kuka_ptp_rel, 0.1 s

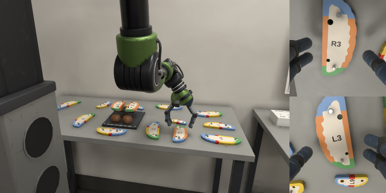R joints 5 1 84 -39 -87 -86, 461 -322 58, 1 1 -100, 11 99 1, 71, tips 0 -45 146, 12 44 147, -12 44 147. L joints 30 -4 89 24 -52 141, 450 397 51, -1 0 -100, 100 1 -1, 70, tips 0 44 145, 12 -43 146, -12 -43 147. Torso joints 778. Base. Camera -372 -348 452, 93 20 -32, 21 -98 0

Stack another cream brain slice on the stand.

R: PTP_REL {A1 -0.12, A2 0.05, A3 -0.21, A4 -0.18, A5 0.12, A6 -0.01}
R: GRIP(71.5)
L: PTP_REL {A1 -0.01, A2 0.03, A3 -0.05, A4 -0.01, A5 0.01, A6 0.02}
L: GRIP(70.6)
